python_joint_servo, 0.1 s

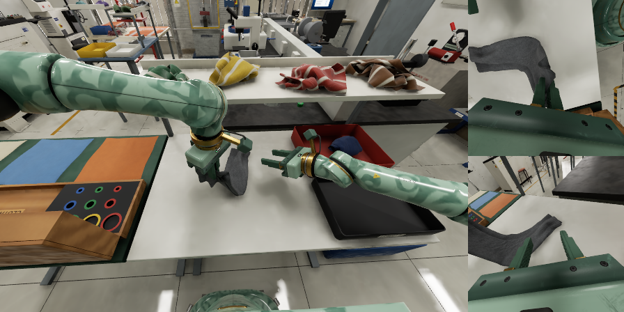R joints 60 62 -73 120 -151 25 -148, 525 -149 101, 63 64 -45, 68 -73 -10, 55. L joints 115 19 -105 107 128 -91 -12, 432 39 150, 0 0 -100, -83 56 0, 6. Torso joints 272. Base. Head -3 48. Camera 172 -4 505, 67 -3 -74, -5 -100 0
right.servo_j([1.043, 1.088, -1.282, 2.100, -2.636, 0.438, -2.578])
right.gripper.move(0.055)
left.servo_j([2.014, 0.331, -1.841, 1.876, 2.228, -1.580, -0.211])
left.gripper.move(0.006)
torso.move(0.272)
base.move(0.000, 0.000, 0.000)
head.move(-0.051, 0.836)

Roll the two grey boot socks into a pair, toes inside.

right.servo_j([1.026, 1.085, -1.271, 2.107, -2.632, 0.432, -2.482])
left.servo_j([2.013, 0.331, -1.842, 1.875, 2.227, -1.580, -0.211])
left.gripper.move(0.004)
head.move(-0.054, 0.838)
